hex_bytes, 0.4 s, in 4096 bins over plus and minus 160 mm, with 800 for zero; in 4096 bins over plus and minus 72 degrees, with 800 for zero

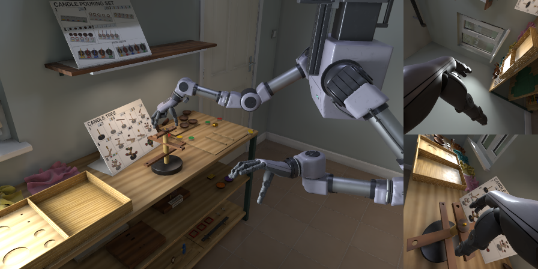R -174 605 1339, -1 100 0, -98 -1 -22, 95, tips 15 -8 124, 26 104 125, 5 101 125, -11 40 66, -27 37 60. L 144 542 736, -66 61 -43, 74 62 -25, 96, tips 15 12 123, 26 -105 124, 5 -106 125, -16 -106 122, -40 -102 103. Base. Camera 851, 1 44 90, 100 -1 0

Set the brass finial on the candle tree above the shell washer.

7E644E6B08028537565C68018B48037EE74E7FD800772801800800800800800800800800800800800800000800800800800800800800800800800800800800800800800800800
